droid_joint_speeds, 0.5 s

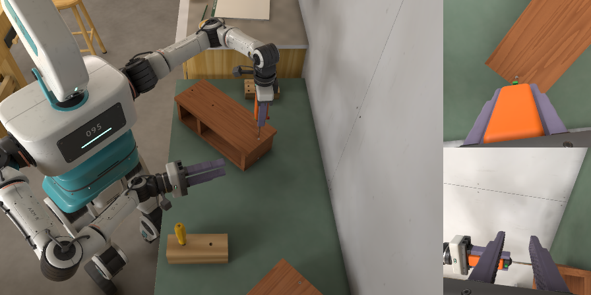R joints 77 7 -112 110 -36 -50 -157, 400 241 218, 48 88 0, 0 0 -100, 40. L joints 124 87 -106 105 -84 107 -117, 362 479 233, 1 0 -100, -71 71 0, 42. Torso joints 364. Base. Camera 877 -251 1180, -43 45 -78, 73 68 -1

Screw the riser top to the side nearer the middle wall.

[0.00, 0.00, 0.00, -0.01, -0.01, 0.01, 0.01, 0.69, 0.04, 0.29, 0.18, -0.13, -0.17, 0.27, -0.03, 0.75, 0.002, 0.000, 0.000, 0.000]
